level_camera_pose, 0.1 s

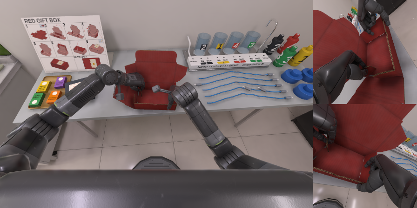R 70 548 361, -16 99 -1, 17 4 98, 41, tips 15 7 124, 15 84 125, 6 43 73, -10 40 65, -22 40 59. L -92 548 433, 3 98 21, -93 10 -36, 0, tips 13 -44 123, 16 -55 126, 6 -45 63, -10 -43 56, -21 -42 51. Base. Head 0 58. Camera 1456, 0 85 53, 100 0 0
R518637340484599499517504598041t500500500i500500500m500500500r500500500l500500500 L477637358503598521407510464000t500500500i500500500m500500500r500500500l500500500 B500500500 E500500

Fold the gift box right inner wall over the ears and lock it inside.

R520640341500600496514504599043t500501500i499503500m500501501r500500501 L477640358502598519407509464000t507466481i508535479m500501500
